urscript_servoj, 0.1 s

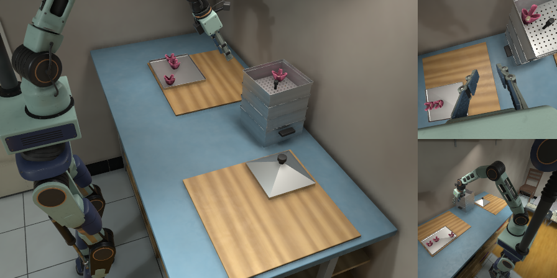R joints -27 32 -24 94 17 30 -5, 670 87 1096, 45 1 -89, 3 -100 1, 51. Torso joints 445. Base. Camera 118 -1148 1822, 28 71 -65, 93 -37 0
servoj([-0.4689, 0.5615, -0.4141, 1.6389, 0.2982, 0.5249, -0.0897])
rq_move(160)
set_torso([0.445])
set_base([0.000, 0.000, 0.0000])

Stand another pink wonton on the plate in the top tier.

servoj([-0.6302, 0.5588, -0.4897, 1.7556, 0.3111, 0.4353, 0.0047])
set_base([0.000, 0.000, -0.0001])
